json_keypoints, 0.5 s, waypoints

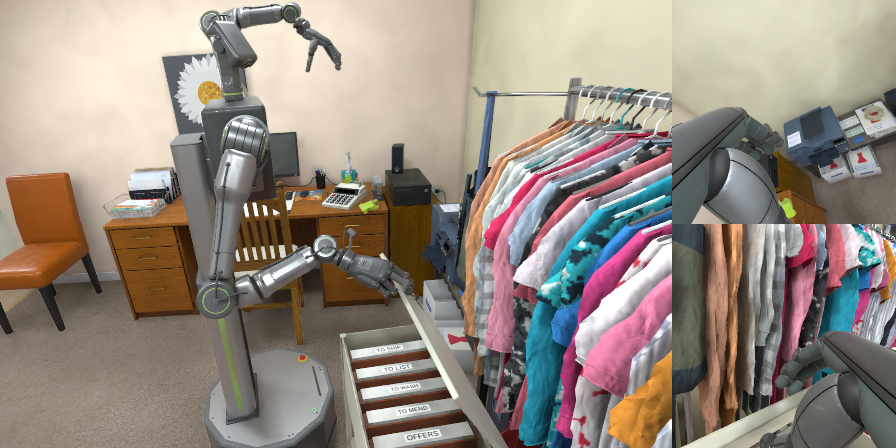R 444 -457 1007, 62 0 -79, 45 -82 36, 53, tips 18 20 148, 28 91 149, 7 91 149, -12 48 79, -26 46 71. L 441 406 1607, 0 0 -100, -100 0 0, 114, tips 18 13 147, 25 -124 148, 5 -124 149, -15 -125 145, -33 -123 122. Camera 72 -1351 1637, 19 90 -40, 97 -24 -6
{"right": {"points": [369.6, -456.6, 1102.0, 426.9, -427.1, 994.4, 460.1, -487.0, 1020.6], "thumb": [18.1, 19.9, 147.7], "index": [28.0, 91.4, 149.2], "middle": [7.2, 90.6, 148.7], "ring": [-11.6, 47.7, 78.7], "little": [-25.6, 46.4, 71.1]}, "left": {"points": [441.6, 406.3, 1727.4, 374.3, 406.4, 1607.5, 508.5, 406.4, 1607.3], "thumb": [17.9, 12.6, 147.0], "index": [25.1, -124.1, 148.4], "middle": [4.8, -124.5, 149.1], "ring": [-14.9, -125.1, 144.7], "little": [-33.4, -123.0, 122.4]}}

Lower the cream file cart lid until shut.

{"right": {"points": [280.0, -439.6, 1021.1, 340.2, -421.3, 912.6, 369.2, -481.0, 943.3], "thumb": [17.9, 20.2, 147.8], "index": [28.0, 91.3, 149.3], "middle": [7.0, 91.4, 148.7], "ring": [-12.0, 48.0, 78.2], "little": [-25.4, 46.4, 71.1]}, "left": {"points": [442.0, 406.7, 1727.1, 374.8, 406.7, 1607.2, 509.0, 406.8, 1607.0]}}
